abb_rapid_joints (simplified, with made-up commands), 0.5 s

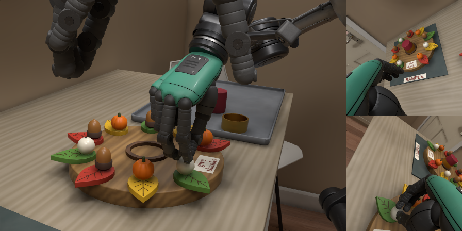R joints 58 31 -64 118 49 -72 19, 417 50 67, 1 1 -100, 56 83 1, 2, tips 15 40 123, 23 55 124, 6 58 124, -10 40 64, -22 39 58. L joints 58 78 -29 132 71 -87 47, 439 269 232, 0 0 -100, -100 0 0, 96, tips 15 12 123, 21 -106 124, 4 -106 125, -13 -107 122, -28 -104 102. Torso joints 235. Base. Camera 416 530 282, 4 -95 -32, -100 -7 6
T_ROB_R: MoveAbsJ [58.4,30.5,-63.6,117.8,49.4,-71.6,18.5], v10, fine, tool0;
T_ROB_R: g_MoveTo 2.2;
T_ROB_R: Set_thumb [15.3,39.6,122.7];
T_ROB_R: Set_index [23.4,55.3,124.3];
T_ROB_R: Set_middle [6.2,58.3,123.6];
T_ROB_R: Set_ring [-9.9,40.3,63.8];
T_ROB_R: Set_little [-21.5,39.0,57.9];
T_ROB_L: MoveAbsJ [58.1,77.9,-29.2,131.9,70.9,-86.5,46.9], v10, fine, tool0;
T_ROB_L: g_MoveTo 96.0;
T_ROB_L: Set_thumb [15.1,12.0,123.1];
T_ROB_L: Set_index [21.1,-105.7,124.2];
T_ROB_L: Set_middle [4.0,-106.2,125.3];
T_ROB_L: Set_ring [-12.5,-106.9,121.5];
T_ROB_L: Set_little [-28.1,-104.4,102.2];
Set_torso [234.6];
Set_base [0.0,0.0,0.0];

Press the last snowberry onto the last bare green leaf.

T_ROB_R: MoveAbsJ [58.7,30.2,-63.4,117.5,50.1,-72.4,18.5], v10, fine, tool0;
T_ROB_R: g_MoveTo 0.1;
T_ROB_R: Set_thumb [15.8,40.5,122.5];
T_ROB_R: Set_index [23.1,54.0,124.0];
T_ROB_R: Set_middle [6.3,57.0,123.7];
T_ROB_R: Set_ring [-9.9,40.4,62.7];
T_ROB_R: Set_little [-20.5,40.1,57.1];
T_ROB_L: MoveAbsJ [58.2,77.9,-29.2,131.8,70.9,-86.7,46.9], v10, fine, tool0;
Set_base [-0.1,0.0,0.0];
